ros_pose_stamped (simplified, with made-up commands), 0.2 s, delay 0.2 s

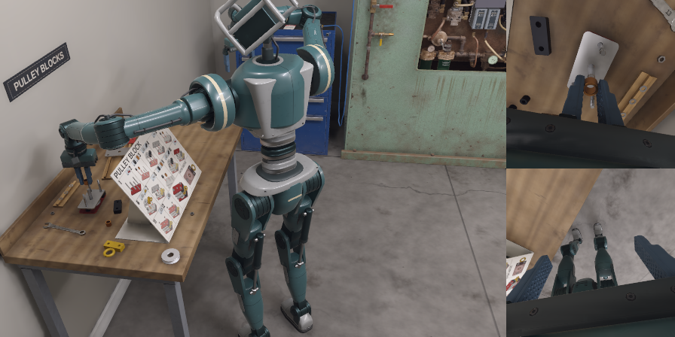R 397 -128 349, 0 0 -100, 0 -100 0, 110. L 336 595 116, 0 0 -100, 54 84 0, 18. Base. Camera -1119 850 1042, 69 -46 -56, -58 -81 -4
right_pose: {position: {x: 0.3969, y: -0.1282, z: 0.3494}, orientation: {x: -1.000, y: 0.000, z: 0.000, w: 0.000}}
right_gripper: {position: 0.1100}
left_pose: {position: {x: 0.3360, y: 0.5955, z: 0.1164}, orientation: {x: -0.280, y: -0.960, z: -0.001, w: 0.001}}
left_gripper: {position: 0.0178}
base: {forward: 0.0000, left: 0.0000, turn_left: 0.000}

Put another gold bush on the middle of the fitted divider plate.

right_pose: {position: {x: 0.3964, y: -0.1283, z: 0.3497}, orientation: {x: -1.000, y: 0.000, z: 0.000, w: 0.000}}
left_pose: {position: {x: 0.3416, y: 0.5941, z: 0.1094}, orientation: {x: -0.283, y: -0.959, z: -0.003, w: -0.001}}
left_gripper: {position: 0.0098}
base: {forward: -0.0002, left: 0.0001, turn_left: 0.000}
